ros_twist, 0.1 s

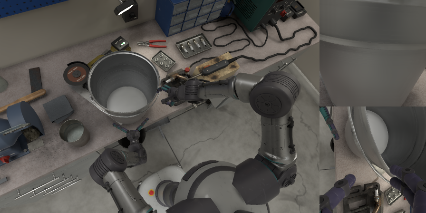R 398 -48 273, 46 29 -84, 86 8 50, 36, tips 0 -24 96, 8 23 97, -8 23 97. L 417 82 118, 96 -28 -9, -28 -96 0, 83, tips 0 73 79, 8 -73 80, -8 -73 80. Camera 165 173 947, 28 -26 -92, -47 -88 11

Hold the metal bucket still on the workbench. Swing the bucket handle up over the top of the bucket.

right_twist: {linear: {x: 0.000, y: 0.000, z: 0.000}, angular: {x: 0.00, y: 0.00, z: 0.00}}
right_gripper: {position: 0.036}
right_thumb: {thumb_x: 0.000, thumb_y: 0.000, thumb_z: 0.000}
right_index: {index_x: 0.000, index_y: 0.000, index_z: 0.000}
right_middle: {middle_x: 0.000, middle_y: 0.000, middle_z: 0.000}
left_twist: {linear: {x: 0.000, y: 0.000, z: 0.000}, angular: {x: 0.00, y: 0.00, z: 0.00}}
left_gripper: {position: 0.083}
left_thumb: {thumb_x: 0.000, thumb_y: 0.000, thumb_z: 0.000}
left_index: {index_x: 0.000, index_y: 0.000, index_z: 0.000}
left_middle: {middle_x: 0.000, middle_y: 0.000, middle_z: 0.000}
